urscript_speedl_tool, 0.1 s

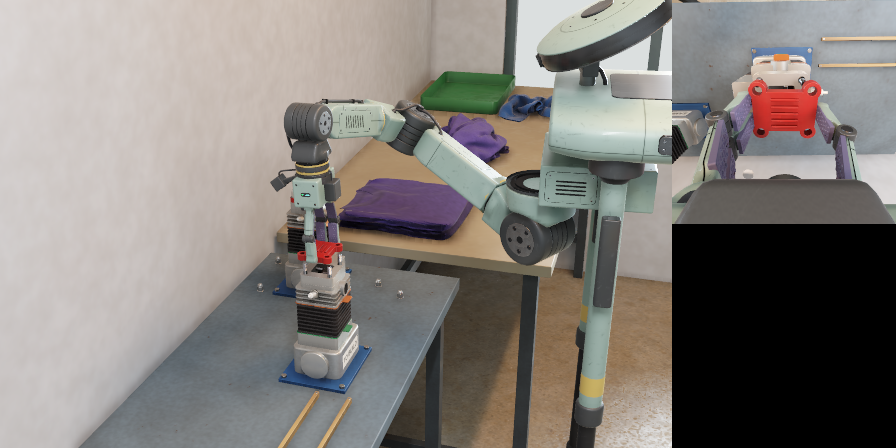R -52 721 1536, 5 100 -2, -36 0 -93, 71. Base. Camera 992, -1 40 92, 100 3 0

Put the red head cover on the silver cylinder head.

speedl(in_tool([0.000, -0.008, 0.007, -0.02, 0.00, -0.08]), a=5)
rq_move(128)
set_base([0.000, 0.000, 0.00])
